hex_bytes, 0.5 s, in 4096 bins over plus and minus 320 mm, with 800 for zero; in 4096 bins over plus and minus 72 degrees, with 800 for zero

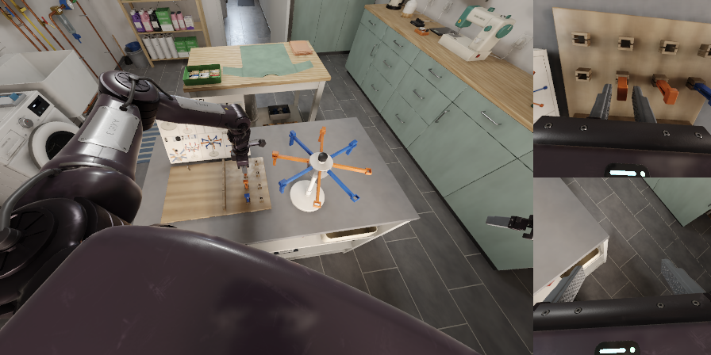R 571 386 108, 40 83 39, 86 -20 -47, 110. L -104 667 480, 0 100 0, 14 0 -99, 29. Base. Head 22 57. Camera 1610, 0 84 54, 100 0 0

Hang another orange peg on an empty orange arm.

8008008008008008000008007FD7E2800800800FFF800800800800800
